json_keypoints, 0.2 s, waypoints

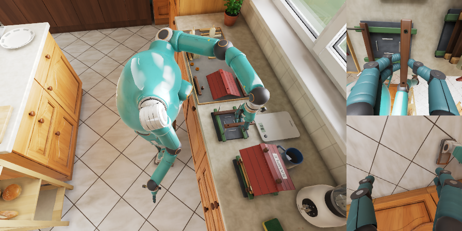R 3 -435 414, 1 0 -100, 0 100 0, 126, tips 0 -75 146, 12 74 147, -12 74 147. L 444 -174 1043, -2 1 -100, 21 -98 -1, 12, tips 0 15 145, 12 -14 146, -12 -14 147. Base. Camera 149 -631 1866, -4 50 -86, 100 8 0
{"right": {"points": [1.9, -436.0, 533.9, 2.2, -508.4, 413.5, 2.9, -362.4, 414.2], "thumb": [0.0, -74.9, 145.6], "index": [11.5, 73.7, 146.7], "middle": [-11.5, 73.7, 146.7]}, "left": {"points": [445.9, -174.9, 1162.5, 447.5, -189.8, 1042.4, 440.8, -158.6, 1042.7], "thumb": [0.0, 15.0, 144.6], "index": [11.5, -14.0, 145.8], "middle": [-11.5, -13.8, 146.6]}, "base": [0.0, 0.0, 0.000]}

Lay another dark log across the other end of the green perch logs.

{"right": {"points": [1.8, -436.1, 533.8, 2.1, -508.5, 413.5, 2.8, -362.4, 414.2], "index": [11.5, 73.6, 146.8], "middle": [-11.5, 73.6, 146.8]}, "left": {"points": [445.9, -174.8, 1157.4, 446.3, -184.0, 1037.4, 442.1, -164.4, 1037.5], "thumb": [0.0, -7.1, 133.6], "index": [11.5, 4.8, 137.0], "middle": [-11.5, 6.9, 137.6]}, "base": [0.0, -0.1, 0.000]}
